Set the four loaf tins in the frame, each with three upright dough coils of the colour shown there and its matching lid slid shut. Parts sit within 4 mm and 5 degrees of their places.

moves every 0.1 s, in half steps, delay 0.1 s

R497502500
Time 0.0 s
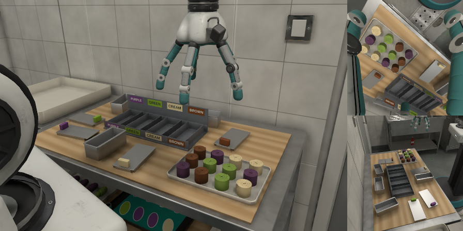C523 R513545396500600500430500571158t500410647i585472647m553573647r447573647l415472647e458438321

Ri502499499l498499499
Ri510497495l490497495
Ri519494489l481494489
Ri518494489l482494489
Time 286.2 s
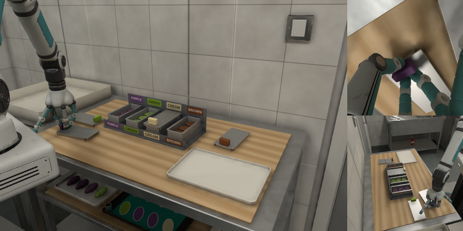C523 R391616505500600500592500460009t500486646i608465633m506510647r493510646l392465633e397476436

R503496500i494502505l506502505
R503478500i494502505l506502505
R503460500500498500500i494502504l506502504
R504454499500484500500l506502504
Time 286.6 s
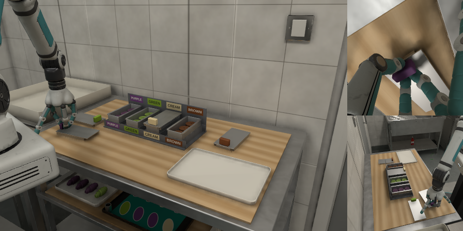C523 R391613505500600500592500460009t500486646i602467639m506510647r493510646l398467638e397474434

R508452494500468500500
R518448487501454499500i496501502r509484489l505502503
R528446477501446499500i495502503m491483488r508484489
R541456467501440499500
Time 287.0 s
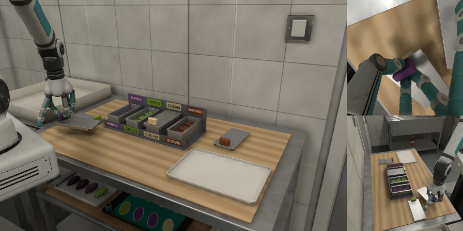C523 R393602503501600501599500485009t500486646i597469641m506510647r494510646l404469642e398468425

R550468460500438497500i496501502m492482488l503501501
R556480454500438497500
R557490453500440497500i497501501l503501501
R557498453500440497500r507484489l503501501
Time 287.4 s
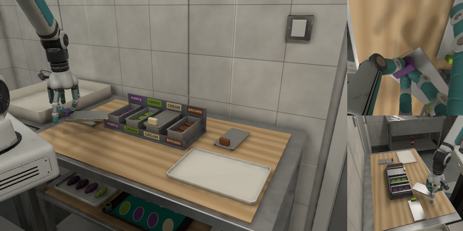C523 R403595494501600502595498530009t500486646i592470644m506510647r494510646l408470644e402463416

R557502453500438497500i498501501
R557506453500438497500
R555510456500442497500
R543516464500452497500
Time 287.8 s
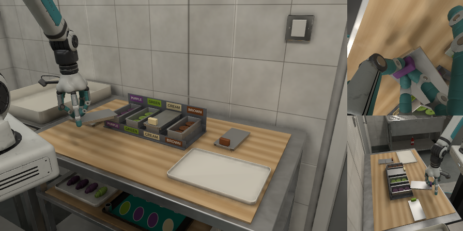C523 R415596483502600503572496569009t500486646i590471645m506510647r494510646l411471645e405461409

R531518477500462497500m493482488r507483489
R517514489499478499500
hold
hold
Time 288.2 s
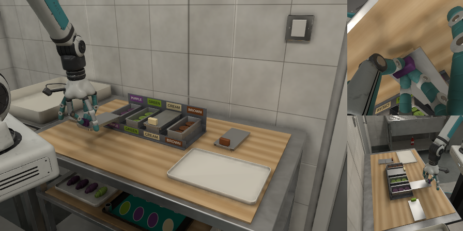C523 R420599479502600503555496584009t500486646i590471645m506510647r494510646l411471645e406461410

hold
R503506500503500494500m494481488r506483489
R503512503506498489500
R503512506
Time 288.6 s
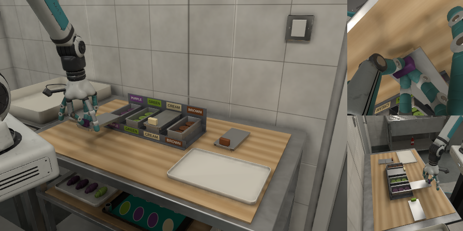C523 R420600479506600505554492584009t500486646i590471645m506510647r494510646l411471645e406461410

R506508508
R511504514
R514502517
R517502520
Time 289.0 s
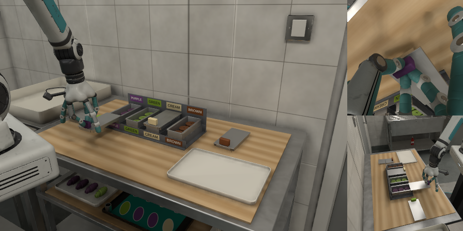C523 R421601482507600506554492584009t500486646i590471645m506510647r494510646l411471645e406462412

R517500522
R513500515m495481488r505482489
hold
hold
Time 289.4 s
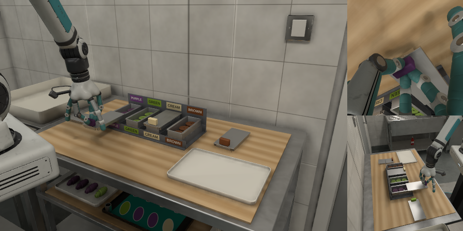C523 R423602485507600505554492584009t500486646i590471645m506510646r494510646l411471645e407463415

hold
R516500518
R529500539
R542500563
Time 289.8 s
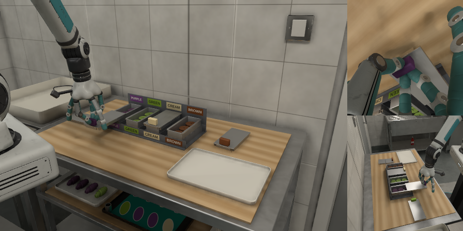C523 R427602490507600505554492584008t500485647i590471645m506509646r494509646l411471645e408464417

R549502573503500500500m496482489r504484490
R552502576503500500500
R549500570
R542500560
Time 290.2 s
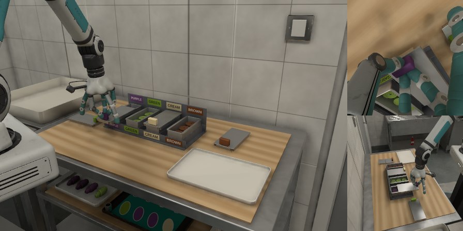C523 R435602502506600505554492584008t500484647i590471645m506508646r494508646l411471645e413470427

R533502549
R524502535
R519502524t500523485m497483490r503484490
R511502514
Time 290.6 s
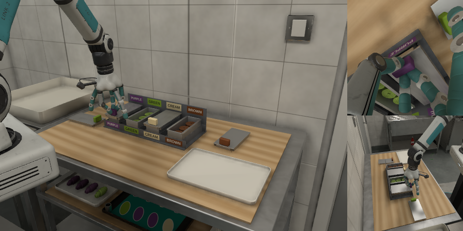C523 R439602510506600505554492584008t500484647i590471645m506508646r493508646l411471645e415473431

R507502507t500518490m498487493r504489494
Rt500506497m499495498r501496498
R504502501t500499500m500501500r500501500
hold
Rm501501500r499501500
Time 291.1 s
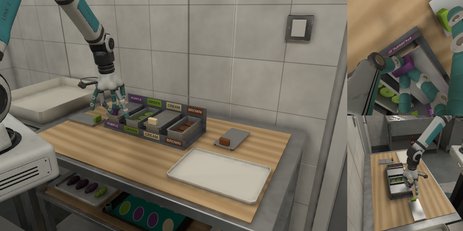C523 R440601510507600506554492584011t500482647i590471645m507509646r493509646l411471645e415473431

Rt500500499
Rt500498499i502499499m502503500r498503500l498499499
Rt500494499i509497495m505507500r496507500l491497495
Rt500493499i513496492m505508500r495507500l487496493
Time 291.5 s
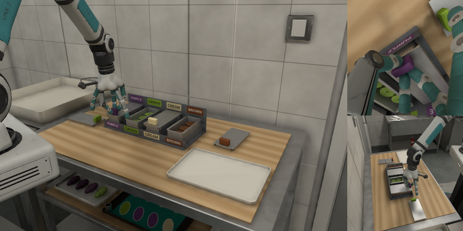C523 R440602510507600506554491584018t500479647i592470644m509512646r491512646l408470643e415473431

R503500500t500496500i513496492r496506501l487496492
Rt500501500i512496491l489496492
R503494500i510497492m501502500l490496492
R503474500i508497493
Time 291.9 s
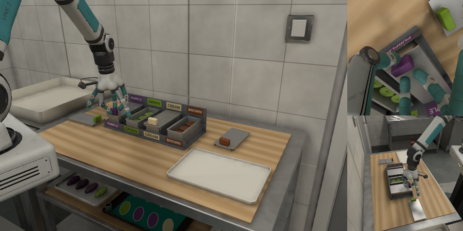C523 R440601510507600506554491584029t500476646i607465634m513518646r487518647l393465634e415473431

R503460500500496500500l495498496
R500462500497482500500l497499497
R496468504494466497500
R487472510491454497500
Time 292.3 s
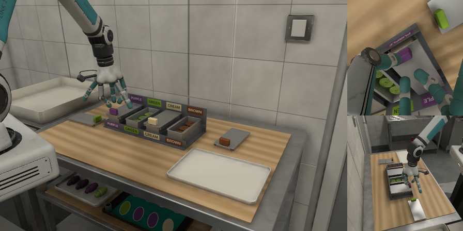C523 R439593511507600505542492590029t500477646i612463630m513519646r487518647l388463630e414471427

R478474514491446497500
R471480519491440497500l499500500
R465488522491438497500
R462496522490440499500
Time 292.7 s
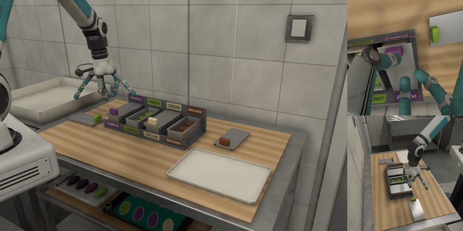C523 R433588514508600502501498600029t500477646i612463629m513519646r487518647l386463628e411471428

R462502522492440500500
R463508523492438500500
R465514522492438500500
R468524519492440500500
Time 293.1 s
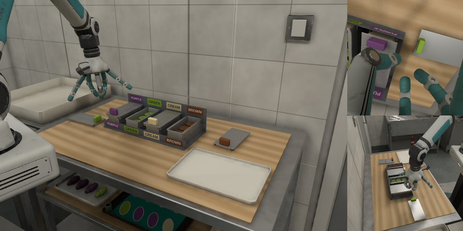C523 R424590519508600499456505590029t500477646i612463629m513519646r487518647l387463629e408474433

R476530516492440500500
R483538511490440502500
R490540507492446503500
R497534503493456501500
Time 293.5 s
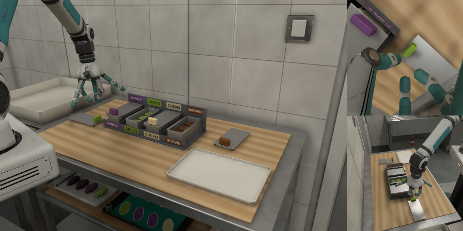C523 R419597522509600495423510563029t500477646i612463629m513519646r487518647l387463629e406479439

R500524500496468501500
R501514499499482501500
hold
hold
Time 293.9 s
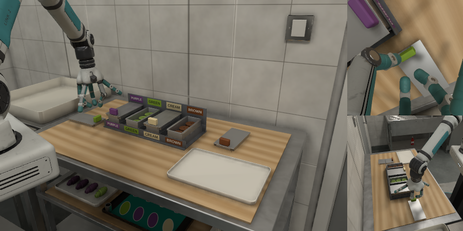C523 R419600522509599495414510550029t500477646i612463629m513519646r487518647l387463629e406480441

hold
R503526500500502500500
R503552497500504500500
R503562497
R503554497t500501500m500499500r501499500
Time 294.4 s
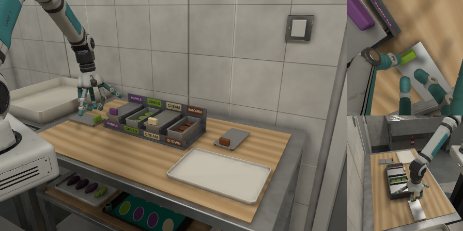C523 R419607522509599494415511551029t500477646i612463629m513519646r487518647l387463629e407484444

R503540500t500504500m498496500r503496500
R503528500t500504500
R503514500t500505500m497496500r503496500
Rt500505500m497496500r503496500
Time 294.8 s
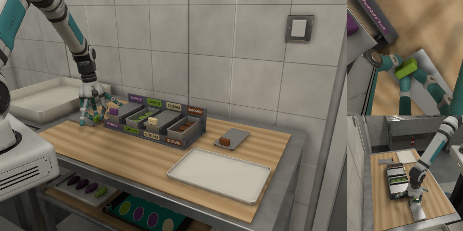C523 R419615521509599494415511551022t500481646i612463629m511516646r489515647l387463629e407487447

Rt500504500m497496500r503496500
Rt500505500m497496500r504495499
Rt500501500m499499500r501498499
R503502500t500508495i498501502m496495496r504493495l501501501
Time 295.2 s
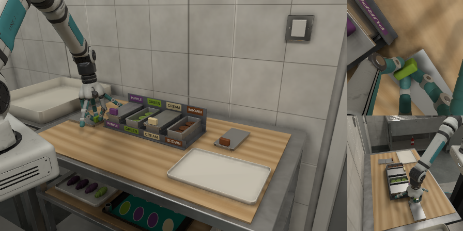C523 R419615521509599495415510551014t500485647i612463629m509512647r492512648l387463629e407486447

Rt500515490i496502504m492489492r508488491l504501504
Rt500521486i494502505m490485488r511484488l507502506
Rt500519487i494502505m491486490
Ri494502505l506502505
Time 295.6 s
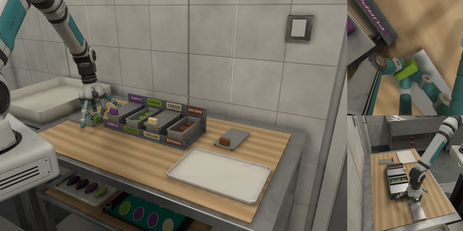C523 R419615521509599495415510551010t500486646i607465634m507511645r493511646l393465634e407487447

R501496499i494502505r509485490l506502505
R501480499t500519488i494502504m492486491l506502505
R501462499500504500500i494502504l505502504
R504446496503516500500i493502504m492485490r509484489
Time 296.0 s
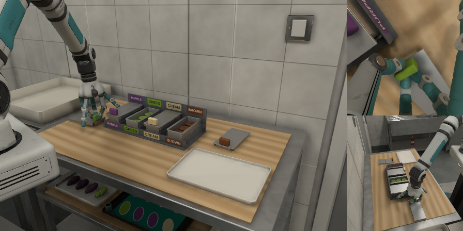C523 R419611521509599495415510552010t500487645i600468640m507512646r493512646l399467639e407484445

R507434493504532501500i493502504r509483488
R511422480504546501500t500517489i493502504m492484489r508482488
R518416464504554501500
R526426442504560501500i496501502
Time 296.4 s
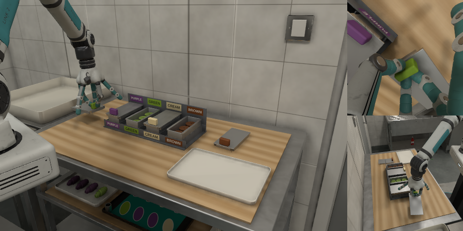C523 R420595517507600496435508576010t500488645i592470644m507512646r493512647l401468640e407475435

R533444423506562503500
R537468410506560503500
R541484403504560501500
R543496402503562503500
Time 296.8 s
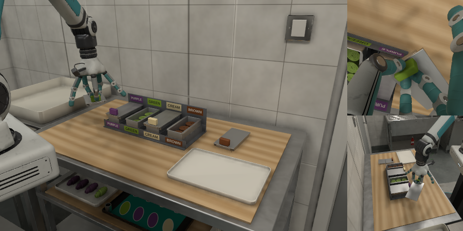C523 R428586496504600498481503598010t500488645i590471645m507512646r493512647l401468641e408465418

R543500402503562503500
R543506402503560503500
R540514405501560501500
R536530412501558501500m493483489r508481488
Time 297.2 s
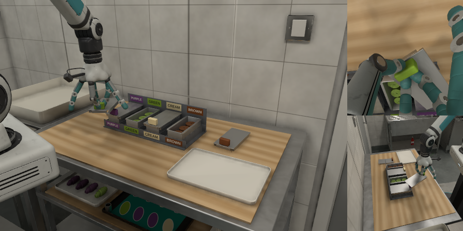C523 R435588478502600499521501598010t500488645i590471645m507512646r493512647l401468641e409460405

R532544425501554501500
R524552450500546503500
R512548476500534503500
R507530493500518500500
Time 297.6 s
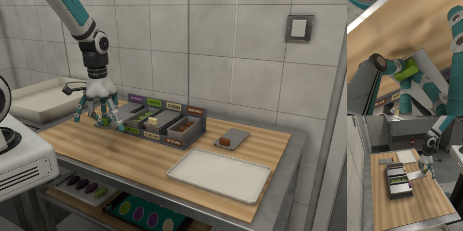C523 R440598466500600499553501585010t500487645i590471645m507511646r493511647l401468641e412460404

R503510497
R501502499500500500500
hold
R504502501
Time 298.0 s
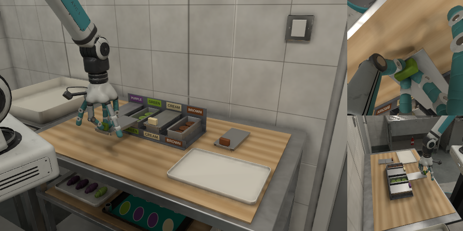C523 R440599466500600499555501584010t500487645i590471645m507511646r493511647l401468641e412460405

R506512500504500496500t500517489r507481487
R506522500508500491500
R506520503
R509512506
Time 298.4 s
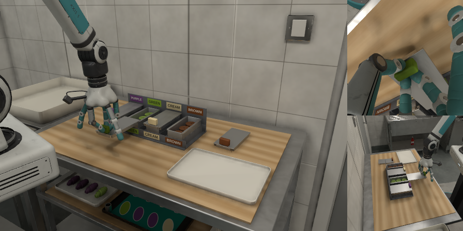C523 R440603466504600503555496584010t500487645i590471645m507511646r493511646l401468641e412460406

R513506513
R514502517
R516500521m494483488
R517500522
